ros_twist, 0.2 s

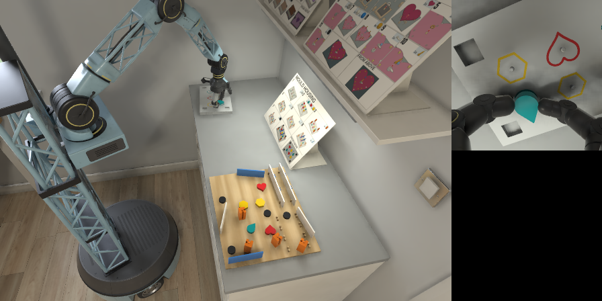R 780 124 33, 4 2 -100, 82 57 5, 29, tips 0 -28 158, 30 114 165, 0 24 160, -30 114 165. Camera 50 -967 966, 41 57 -71, 82 -57 1

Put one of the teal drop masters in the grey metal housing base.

twist: {linear: {x: -0.001, y: 0.001, z: -0.006}, angular: {x: 0.00, y: 0.00, z: 0.00}}
gripper: {position: 0.025}
thumb: {thumb_x: 0.000, thumb_y: 0.000, thumb_z: 0.000}
index: {index_x: 0.000, index_y: 0.000, index_z: 0.000}
middle: {middle_x: 0.000, middle_y: 0.000, middle_z: 0.000}
ring: {ring_x: 0.000, ring_y: 0.006, ring_z: -0.001}
